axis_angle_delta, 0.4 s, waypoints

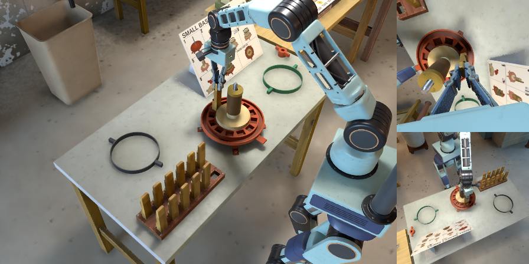R 560 -153 200, 0 -1 -100, 98 -20 0, 11. Base. Camera 77 817 1176, 33 -56 -76, -87 -50 -1

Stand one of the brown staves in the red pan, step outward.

position: 0.0 0.0 -1.2; rotation: 0.51 -0.79 -0.36 0.1; gripper: 0.0
